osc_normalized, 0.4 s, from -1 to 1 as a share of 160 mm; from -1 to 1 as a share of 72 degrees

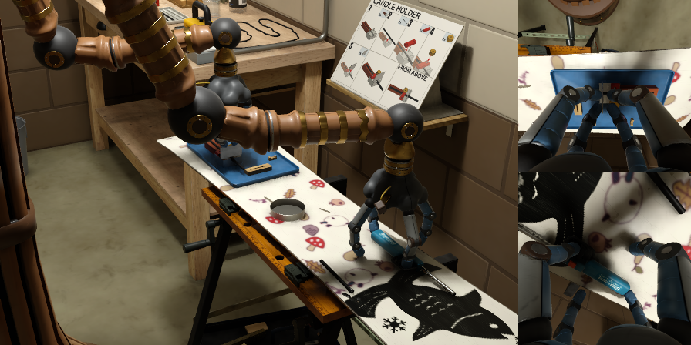R 625 -494 809, 0 0 -100, 32 95 0, 125, tips 0 -72 179, 72 0 179, 0 73 179, -72 0 179. L 587 70 870, 0 0 -100, -61 80 0, 20, tips 0 20 179, 21 0 178, 0 -20 178, -20 0 178. Base. Camera -425 -1400 1654, 54 71 -44, 80 -60 0

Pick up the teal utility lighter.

[0.000, 0.000, 0.000, 0.000, 0.000, 0.000, -0.29, 0.000, -0.025, 0.000, -0.036, 0.000, 0.000, -0.006, 0.021, 0.000, 0.036, 0.000, 0.000, 0.076, 0.282, 0.043, 0.000, 0.000, 0.000, 0.41, 0.000, 0.093, -0.008, 0.087, 0.000, -0.003, 0.002, -0.092, -0.003, -0.092, -0.001, -0.003, 0.000, 0.000, 0.000]
